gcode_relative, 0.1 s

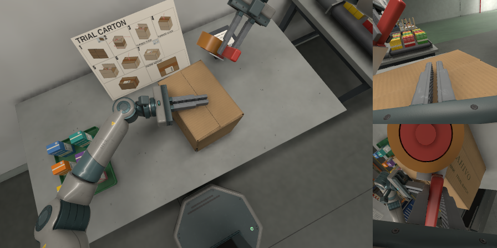R 654 -297 296, -30 70 -65, -62 -66 -43, 22. L 564 -170 232, -29 -95 -13, -96 30 -1, 8. Base. Camera 349 -12 807, 28 -11 -95, -47 -88 -4

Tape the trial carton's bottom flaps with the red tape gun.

T1 G91 G1 X8.4 Y15.6 Z9.9 A2.4 B2.4 C-2.2 S0.5
T2 G91 G1 X0.0 Y0.0 Z0.0 A0.0 B0.0 C0.0 S9.0
